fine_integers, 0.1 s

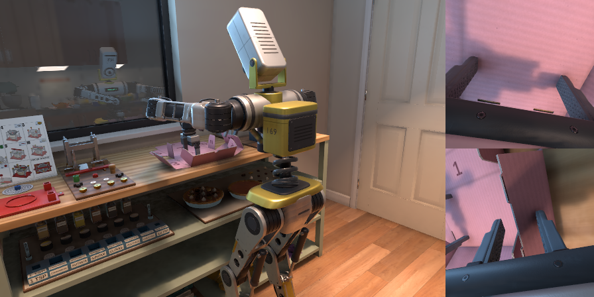R 489 -152 91, 23 34 -91, -4 -93 -36, 45. L 503 76 15, 0 -5 -100, -100 1 0, 109. Base. Camera -765 779 453, 79 -55 -27, -58 -81 -4
48903,-15226,9050,-27607,1176,-3114,4467,50334,7608,1507,21819,-22129,505,10933,0,0,0

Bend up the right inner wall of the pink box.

49031,-13008,9715,-26729,660,-2423,4434,50178,7651,-86,21635,-22094,403,10967,0,11,4
